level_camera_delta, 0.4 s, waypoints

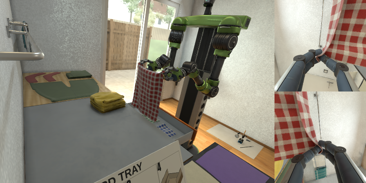R 52 181 1017, -79 -19 -58, 15 -98 12, 0, tips 0 -4 145, 12 3 148, -12 2 147. L 189 182 830, -79 -19 -58, -15 98 -11, 0, tips 0 2 145, 12 -3 147, -12 -5 147. Base. Camera 1382, 4 36 93, 99 -12 0

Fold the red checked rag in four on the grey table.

R518513514503500496500t500532477i500472483m500475485 L518513514503500496500t500470479i500526484m500526484
